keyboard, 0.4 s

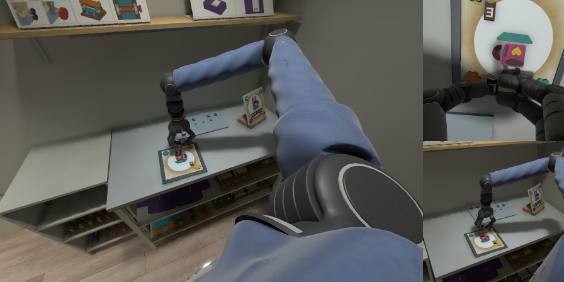R -166 635 637, 1 100 0, -93 1 -38, 11, tips 0 -18 159, 15 15 160, -15 15 161. Camera 1493, 0 69 72, 100 0 0

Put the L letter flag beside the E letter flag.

> d23 f4 s79 e2 x4
